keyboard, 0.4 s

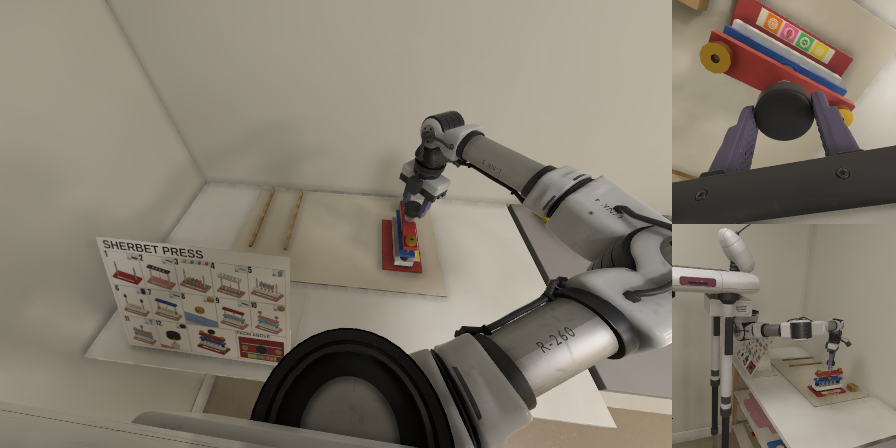R 215 465 452, 0 100 0, 57 0 -82, 48. Base. Head 7 50. Camera 1461, 0 77 64, 100 0 0

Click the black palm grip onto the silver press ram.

> d1 f5 w1 x10
